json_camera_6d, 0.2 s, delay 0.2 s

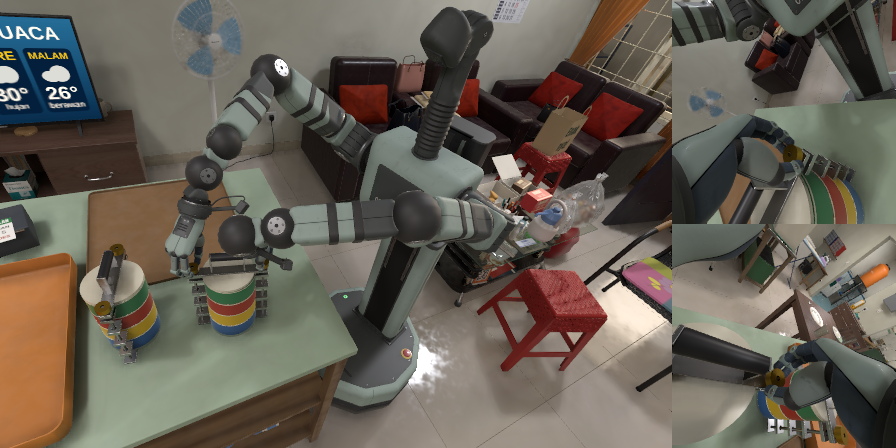R -305 90 725, -14 72 68, -31 62 -72, 20, tips 12 23 104, 20 56 105, 5 56 105, -8 36 47. L -163 85 763, -15 72 68, -13 66 -74, 20, tips 13 -24 104, 20 -56 105, 5 -56 105, -8 -36 47. Base. Camera 810, 15 -73 -67
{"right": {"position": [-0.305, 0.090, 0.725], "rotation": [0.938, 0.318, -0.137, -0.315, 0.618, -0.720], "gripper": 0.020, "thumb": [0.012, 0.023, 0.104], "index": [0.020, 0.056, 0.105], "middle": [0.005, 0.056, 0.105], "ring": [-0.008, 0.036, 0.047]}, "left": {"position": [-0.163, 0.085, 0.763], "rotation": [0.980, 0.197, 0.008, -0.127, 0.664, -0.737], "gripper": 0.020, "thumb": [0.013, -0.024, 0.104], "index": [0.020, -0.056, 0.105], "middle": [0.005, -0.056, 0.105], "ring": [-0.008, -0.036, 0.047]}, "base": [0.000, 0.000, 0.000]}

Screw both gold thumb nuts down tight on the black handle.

{"right": {"position": [-0.305, 0.090, 0.725], "rotation": [0.978, -0.006, 0.210, 0.156, 0.693, -0.704], "gripper": 0.024, "thumb": [0.013, 0.021, 0.104], "index": [0.019, 0.059, 0.105], "middle": [0.005, 0.059, 0.105], "ring": [-0.008, 0.035, 0.048]}, "left": {"position": [-0.163, 0.085, 0.763], "rotation": [0.933, -0.121, 0.337, 0.326, 0.681, -0.656], "gripper": 0.024, "thumb": [0.013, -0.022, 0.104], "index": [0.020, -0.059, 0.105], "middle": [0.005, -0.059, 0.105], "ring": [-0.008, -0.036, 0.047]}, "base": [0.000, 0.000, 0.000]}
